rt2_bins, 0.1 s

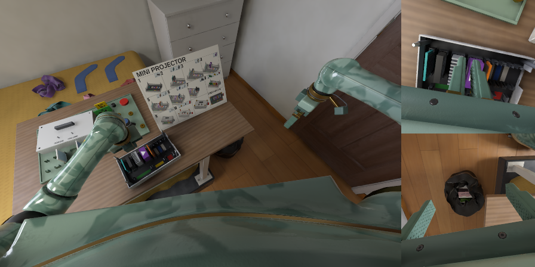R 400 -442 980, 0 0 -100, -56 83 0, 110. L 396 241 905, 20 11 -97, 46 -89 0, 9. Base. Head -8 60. Camera 100 -9 1465, 49 -7 -87, -13 -99 0

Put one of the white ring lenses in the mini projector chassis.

0 128 128 128 128 128 128 0 130 149 128 125 132 127 208 128 128 128 128 128
